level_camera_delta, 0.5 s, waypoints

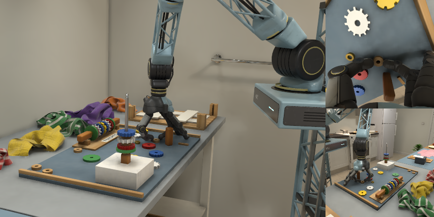R -6 441 1429, 0 100 0, 87 0 49, 21, tips 0 -27 158, 30 118 162, 0 18 160, -30 118 162. Camera 1243, 1 22 98, 100 -4 0

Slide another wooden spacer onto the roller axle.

R499474497500499500485t500504499i500487509m500496498r500486510
